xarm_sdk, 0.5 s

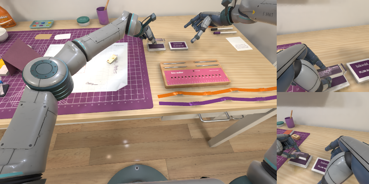R 682 -269 866, -1 64 -77, 100 3 1, 65, tips 15 -10 122, 15 104 118, 6 36 87, -9 31 79, -18 32 70. L 741 -121 795, 2 -61 -79, -100 -4 0, 4, tips 17 -29 121, 15 -64 122, 7 -32 69, -8 -29 64, -17 -31 56. Camera 123 -4 1192, 59 -3 -81, -6 -100 0
right.set_servo_cartesian([681.8, -269.2, 866.2, 179.6, -39.9, 91.8])
right.set_gripper_position(595)
right.move_thumb(14.7, -10.2, 122.0)
right.move_index(15.3, 103.5, 118.4)
right.move_middle(5.8, 36.3, 86.8)
right.move_ring(-8.9, 31.3, 78.6)
right.move_little(-18.2, 31.9, 70.3)
left.set_servo_cartesian([740.7, -121.4, 795.3, -179.8, -37.5, -88.1])
left.set_gripper_position(37)
left.move_thumb(16.6, -29.2, 121.5)
left.move_index(15.4, -64.2, 122.5)
left.move_middle(6.7, -32.3, 69.5)
left.move_ring(-7.5, -28.9, 63.8)
left.move_little(-17.0, -31.2, 56.5)

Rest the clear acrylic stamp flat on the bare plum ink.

right.set_servo_cartesian([681.6, -269.2, 866.3, 179.6, -39.9, 91.9])
right.set_gripper_position(594)
right.move_thumb(14.9, -10.3, 121.7)
right.move_index(15.4, 103.2, 118.5)
right.move_middle(5.8, 36.0, 86.0)
right.move_ring(-8.9, 31.2, 77.7)
right.move_little(-17.9, 32.3, 70.3)
left.set_servo_cartesian([740.7, -121.2, 784.3, -179.6, -37.5, -88.1])
left.set_gripper_position(67)
left.move_thumb(16.6, -25.8, 121.6)
left.move_index(15.3, -67.9, 122.6)
left.move_middle(6.6, -32.3, 69.3)
left.move_ring(-7.9, -29.3, 63.1)
left.move_little(-16.5, -31.2, 57.2)
